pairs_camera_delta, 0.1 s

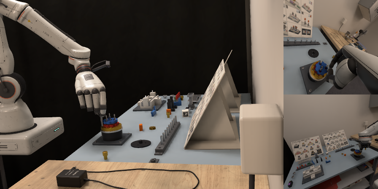R -159 91 1319, 16 98 10, 32 5 -95, 0, tips 24 54 154, 26 77 157, 9 64 90, -14 61 81, -31 59 73. Base. Camera 424, -9 -98 -19

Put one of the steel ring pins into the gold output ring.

position x=+1 y=+2 z=+1 rotation rx=+0.0 ry=+0.0 rz=+0.2 thumb thumb_x=+1 thumb_y=+5 thumb_z=-2 index index_x=+1 index_y=-4 index_z=-2 middle middle_x=+0 middle_y=+0 middle_z=+0 ring ring_x=-1 ring_y=+1 ring_z=-1 little little_x=+0 little_y=+0 little_z=-1 | base forward=+0 left=+0 turn_left=+0.0
